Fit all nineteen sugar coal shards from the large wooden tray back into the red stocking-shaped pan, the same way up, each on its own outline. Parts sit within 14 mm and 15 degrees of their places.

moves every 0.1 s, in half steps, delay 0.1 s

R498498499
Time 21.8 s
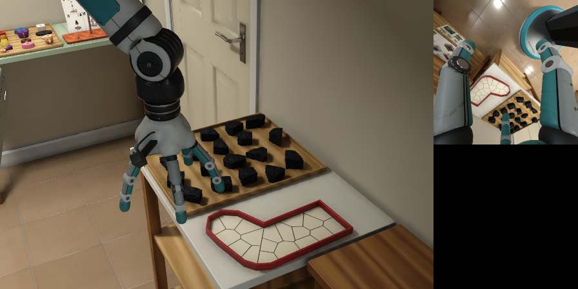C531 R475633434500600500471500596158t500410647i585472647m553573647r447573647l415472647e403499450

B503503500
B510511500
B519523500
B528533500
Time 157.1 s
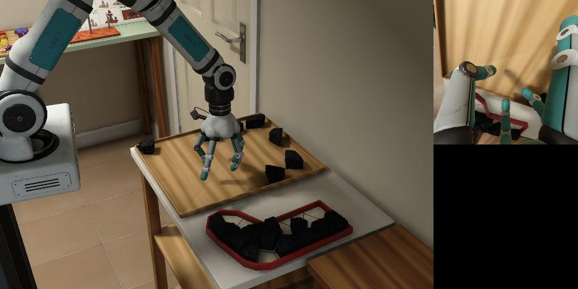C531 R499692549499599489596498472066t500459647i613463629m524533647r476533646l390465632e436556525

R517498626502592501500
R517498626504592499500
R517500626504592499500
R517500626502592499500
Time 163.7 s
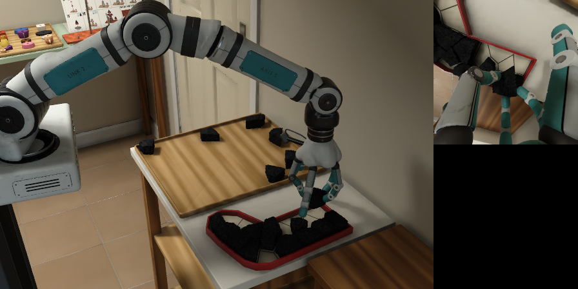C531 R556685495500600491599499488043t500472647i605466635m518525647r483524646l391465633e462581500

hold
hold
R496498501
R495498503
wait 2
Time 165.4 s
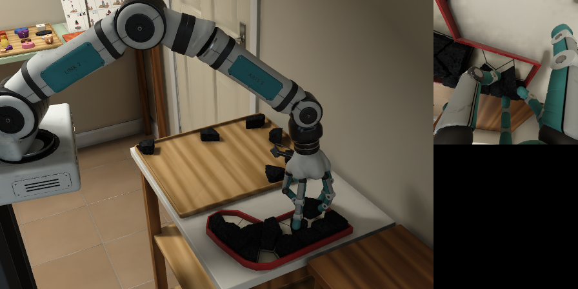C531 R553696496512599490598487487043t500472647i605466635m518525647r483524646l391465633e460577501

R499522498
R499514496
R501510496500502500500
R501504498
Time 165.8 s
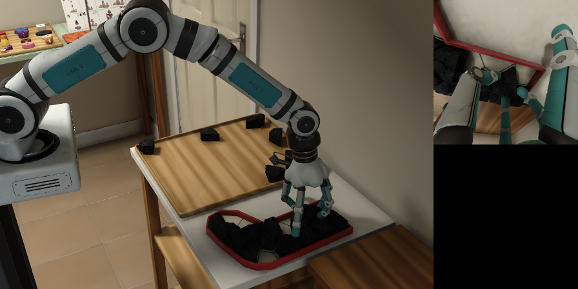C531 R553700495513599490598486486043t500472647i605466635m518525647r482524646l391465633e461579501

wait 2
Rt500501499
R500500500t500499500m500499500
R502498499m500501500r500501500
R502498499m501501500r499501500
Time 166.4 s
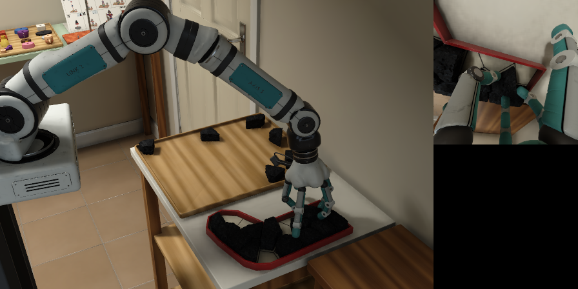C531 R554700495513599490598485486043t500471647i605466635m518524647r482523646l391465633e462580501

R502496499t500499500m501502500r499502500
R501494498m501502500r499502500
R500490500t500494500i501500499m503504500r497505500
R498484501500498500500t500491500i504499497m505507500r495508501l498499498
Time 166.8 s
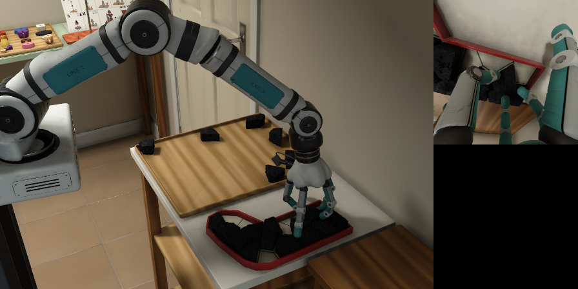C531 R555699495513599490598486486048t500469647i605466635m519527647r481526646l391465633e462580501

R496480509500492500500t500489500i505498496m506508500r494510501l497499497
R493478521502484501500t500489500m507509500r493510501
R485476550501460502500t500492500i504499497r495507500l497499497
R478476579501436502500m502503500r497503500
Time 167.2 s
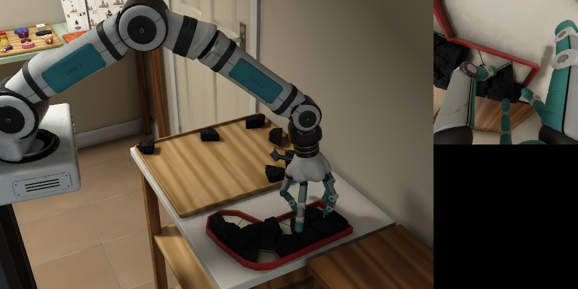C531 R554695499513599492599486496071t500457647i610464631m526535647r474535647l390464632e459576503

R470482606501418502500i502499498m501501500
R467490620501408504500l497499497
R467496626501404504500
R467498626501402504500l497499497
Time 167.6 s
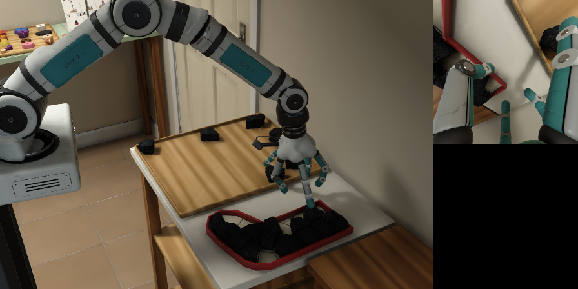C531 R547692523513599501582489556076t500454647i612463629m527537647r472537647l389464631e456572512

R468498624498402506500i501500500
R470498624498402506500
R469498626499402504500
R469496626498402501500
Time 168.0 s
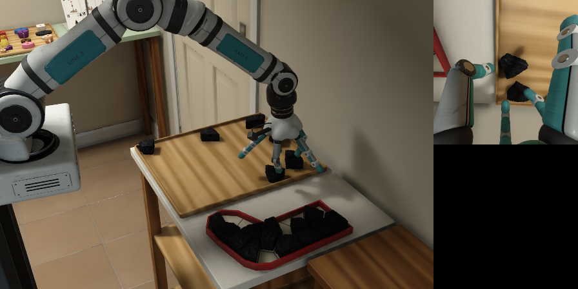C531 R541692551506600507523492597076t500454647i613463629m527537647r472537647l389464631e455575523

R469496626496402501500
R471496627496402501500
R471498627498402501500
R471500627498402499500
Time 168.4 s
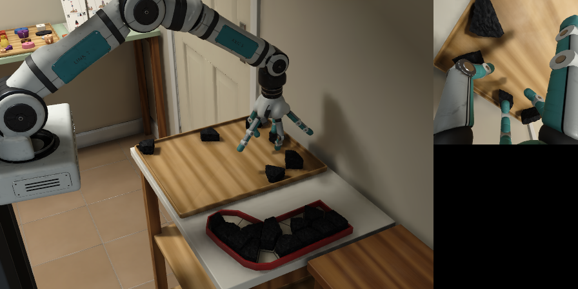C531 R534692579500600505450496587076t500454647i613463629m527537647r472537647l389464631e454582537

R471502627497402497500
R472502625497404497500
R475502611499416498500l498499498
R480504592499430496500l498499498
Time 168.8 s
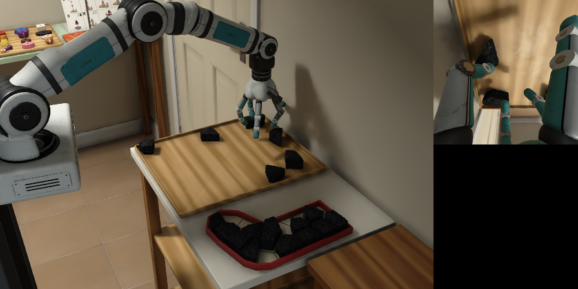C531 R528693607498600501405498531076t500454647i613463629m527537647r472537647l389464631e452596551

R487504557501454496500l497499497
R493502527501476498500l499500499
R498498508
Rl499500499
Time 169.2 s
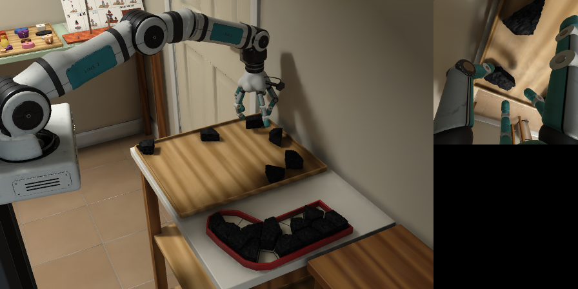C531 R526694619500600500400500501076t500454647i613463629m527537647r472537647l388464630e451603555

R499498498502500501500
hold
hold
hold
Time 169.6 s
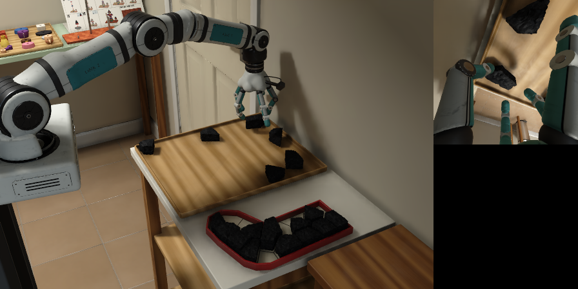C531 R526694619500600501400500501076t500454647i613463629m527537647r472537647l389464631e451603555

hold
R499496496
hold
R497496495
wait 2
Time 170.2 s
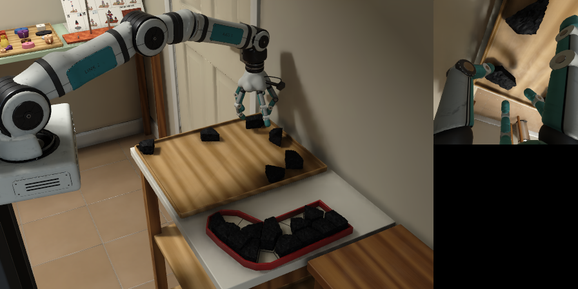C531 R526694618500600501400500501076t500454647i613463629m527537647r472537647l389464631e451602555

R499498498
hold
hold
hold
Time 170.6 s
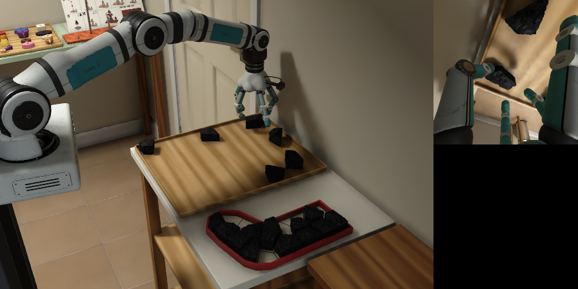C531 R526694618500600501400500501076t500454647i613463629m527537647r472537647l389464631e451602555

hold
R501506498t500504500m498497500r503497500
R502514499t500506500m497496500r504496500
R501520498498500499500m497496500r504496500
R501520498t500506500m497496500r503496500
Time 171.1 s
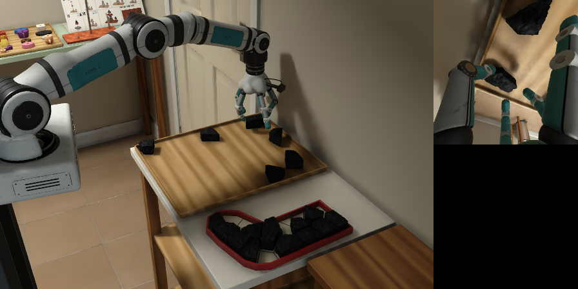C531 R527697619500600500400500501066t500459647i613463629m525534647r476533647l389464631e451605556

R499518498t500506500m497496500r503495500
R499510498t500506500m497496500r503495500
Rt500506500m497496500r503495500
Rt500506500m497496500r503496500
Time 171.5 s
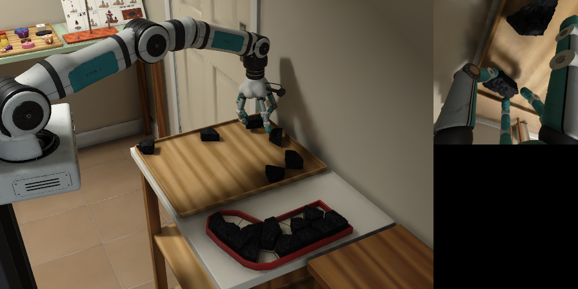C531 R527700619500600500400500501055t500466647i613463629m522530647r479529647l389464631e452607556

Rt500503500m497496500r504496500
R499498498t500503499i499500501m498498499r502498499l499499499
Ri498501502l501500500
Rt500503498i497501503l501500501
R499496498l502501502
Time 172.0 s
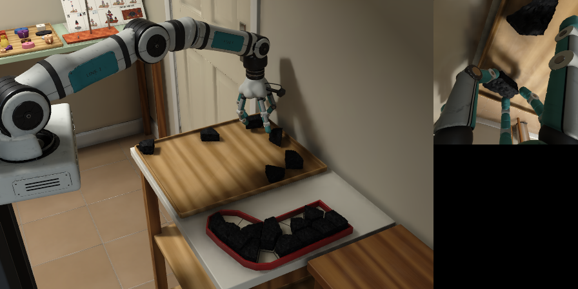C531 R527700619500600500400500501053t500467647i612464630m521529647r480528647l390464631e452608556

R499492498i498501502l504501503
R499484498l502501502
R497474497
R497456497i499500501l502501501
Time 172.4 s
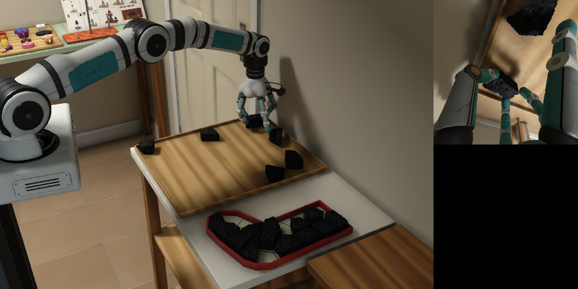C531 R527698619500600500400500501053t500467646i610465632m521529647r479528647l392465633e451606556

R499442498l501500500
R499450498
R497468497l501500501
R499486498
